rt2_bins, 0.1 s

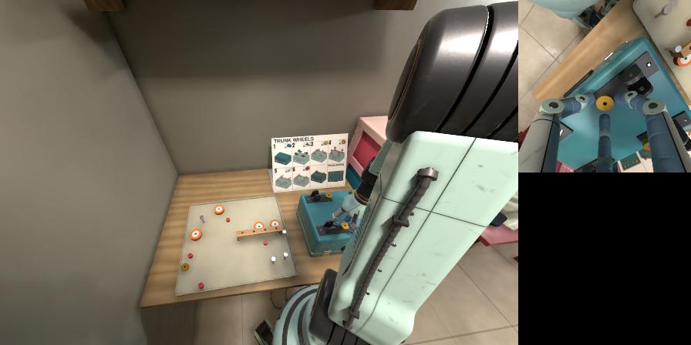R 105 -283 194, 1 1 -100, 98 -20 1, 34, tips 0 -25 147, 22 13 147, -22 13 147. Base. Camera 38 160 757, 58 -44 -69, -60 -80 0

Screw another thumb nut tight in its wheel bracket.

0 128 128 128 128 128 172 193 128 128 128 128 128 128 128 128 128 128 128 128
